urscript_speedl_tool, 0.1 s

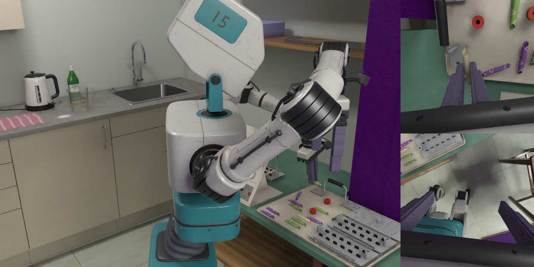R 312 415 968, 0 100 0, 6 0 -100, 128. L 441 745 1493, 16 98 14, -70 22 -68, 12. Base. Camera 821, -1 34 94, 100 2 0

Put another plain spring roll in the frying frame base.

speedl(in_tool([0.000, 0.000, 0.000, 0.00, 0.00, 0.00]), a=5) # right
rq_move(0) # right
speedl(in_tool([-0.177, -0.081, -0.090, -0.01, -0.30, -1.20]), a=5) # left
rq_move(232) # left
set_base([0.000, 0.000, 0.00])
